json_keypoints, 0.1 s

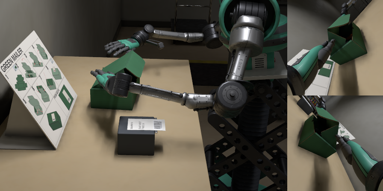R 547 -74 853, 44 42 -79, 20 81 54, 28, tips 55 104 74, 27 141 99, 4 153 102, -18 147 96, -40 122 86. L 519 269 847, 41 -36 -84, -27 83 -49, 28, tips 56 -104 74, 27 -144 97, 4 -151 106, -18 -145 97, -40 -123 85. Base. Camera 172 1639 1446, 14 -91 -39, -99 -16 2
{"right": {"points": [493.5, -124.6, 948.3, 541.7, -93.5, 840.2, 551.3, -54.6, 866.3], "thumb": [54.6, 104.4, 74.3], "index": [27.3, 141.4, 99.2], "middle": [4.0, 153.0, 101.9], "ring": [-18.1, 146.7, 95.6], "little": [-40.0, 122.5, 85.5]}, "left": {"points": [470.2, 312.6, 947.5, 512.3, 289.4, 834.9, 525.4, 249.2, 858.5], "thumb": [55.5, -103.6, 74.3], "index": [26.8, -143.7, 96.9], "middle": [4.0, -150.6, 105.7], "ring": [-17.8, -144.6, 97.2], "little": [-40.3, -123.3, 84.6]}, "base": [0.0, 0.0, 0.000]}

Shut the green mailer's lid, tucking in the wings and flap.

{"right": {"points": [493.9, -147.5, 955.2, 541.5, -117.2, 846.4, 551.6, -76.8, 873.4], "thumb": [57.4, 103.5, 74.3], "index": [27.2, 143.0, 97.1], "middle": [3.9, 153.0, 101.8], "ring": [-18.1, 147.0, 95.6], "little": [-39.8, 122.4, 84.9]}, "left": {"points": [480.9, 314.8, 952.7, 514.7, 290.9, 837.6, 524.7, 249.5, 858.9], "thumb": [56.4, -103.7, 74.2], "index": [28.0, -141.6, 99.3], "middle": [4.0, -153.5, 101.5], "ring": [-17.6, -144.7, 97.0], "little": [-40.3, -123.0, 84.0]}}
